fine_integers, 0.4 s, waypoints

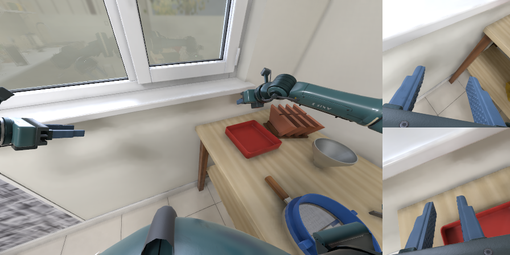R 602 -347 202, 76 5 -65, 2 -100 -5, 29. L 477 301 228, 60 -53 -59, -61 -79 9, 56. Base. Head -10 40. Camera 113 -15 497, 75 -13 -64, -17 -98 0
60213,-34705,20214,-28003,-7,-12929,2879,47724,30103,22781,24023,-7572,11647,5603,0,0,0,-1734,6993

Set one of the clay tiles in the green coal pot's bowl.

61509,-49979,19518,-28770,151,-12948,2879,47734,30105,22759,24028,-7572,11639,5603,-22,-3,-2,-1741,6993
